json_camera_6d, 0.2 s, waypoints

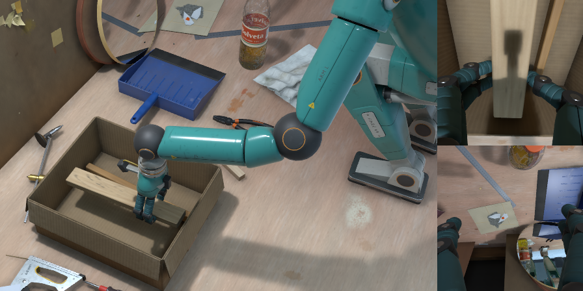R 46 -534 1834, -5 64 77, -44 68 -59, 126, tips 0 -75 146, 12 74 147, -12 74 147. L -148 140 1548, -5 63 78, 43 -69 58, 38, tips 0 28 145, 12 -28 147, -12 -28 146. Camera 1407, 4 -64 -77
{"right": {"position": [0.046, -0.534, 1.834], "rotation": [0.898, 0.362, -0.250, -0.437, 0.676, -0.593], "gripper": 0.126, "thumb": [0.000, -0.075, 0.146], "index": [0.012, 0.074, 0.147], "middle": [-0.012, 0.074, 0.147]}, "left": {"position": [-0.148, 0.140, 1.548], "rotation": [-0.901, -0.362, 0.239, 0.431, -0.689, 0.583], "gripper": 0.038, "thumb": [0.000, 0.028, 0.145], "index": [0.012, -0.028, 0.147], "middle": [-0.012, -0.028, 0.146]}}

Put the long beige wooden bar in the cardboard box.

{"right": {"position": [0.046, -0.534, 1.834], "rotation": [0.898, 0.362, -0.250, -0.437, 0.676, -0.593], "gripper": 0.126, "thumb": [0.000, -0.075, 0.146], "index": [0.012, 0.074, 0.147], "middle": [-0.012, 0.074, 0.147]}, "left": {"position": [-0.150, 0.170, 1.584], "rotation": [-0.901, -0.365, 0.235, 0.431, -0.686, 0.586], "gripper": 0.024, "thumb": [0.000, -0.006, 0.130], "index": [0.012, 0.000, 0.136], "middle": [-0.012, 0.000, 0.136]}}
